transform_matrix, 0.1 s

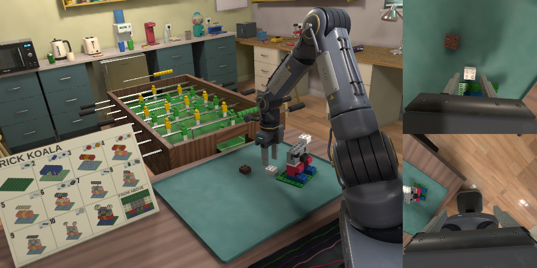R 376 -34 380, 0 0 -100, 0 -100 0, 110. L 391 441 60, -1 0 -100, 88 -47 -1, 48. Base. Camera -637 341 642, 86 29 -41, 28 -96 -10
right matrix: 1.000 0.000 0.000 0.376 0.000 -1.000 -0.002 -0.034 0.000 0.002 -1.000 0.380; gripper: 0.110
left matrix: 0.467 0.884 -0.006 0.391 0.884 -0.467 0.000 0.441 -0.003 -0.005 -1.000 0.060; gripper: 0.048
base: 0.000 0.000 0.000

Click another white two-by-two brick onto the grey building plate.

right matrix: 1.000 0.000 0.000 0.376 0.000 -1.000 -0.001 -0.034 0.000 0.001 -1.000 0.380
left matrix: 0.469 0.883 -0.006 0.391 0.883 -0.469 0.001 0.442 -0.002 -0.005 -1.000 0.056
